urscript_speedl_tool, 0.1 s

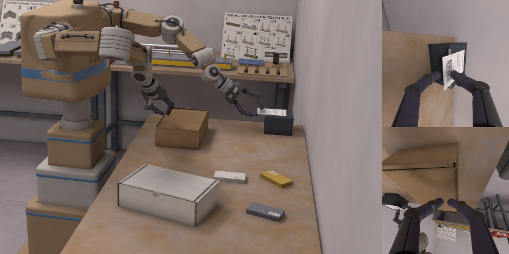R -74 673 2019, 32 80 50, -92 15 35, 7, tips 0 -12 145, 0 12 144. L 292 707 2189, 81 57 -9, 57 -82 -6, 17, tips 0 18 146, 0 -16 146. Base. Camera 786, 1 34 94, 100 -3 0

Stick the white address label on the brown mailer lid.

speedl(in_tool([0.005, -0.030, -0.018, 0.04, 0.08, 0.65]), a=5) # right
rq_move(255) # right
set_thumb([0.000, -0.096, 0.050]) # right
set_index([0.000, 0.148, 0.070]) # right
speedl(in_tool([0.002, 0.010, 0.018, 0.03, 0.00, 0.00]), a=5) # left
rq_move(236) # left
set_thumb([0.000, -0.010, 0.000]) # left
set_index([0.000, 0.013, 0.000]) # left
set_base([0.000, 0.000, 0.00])
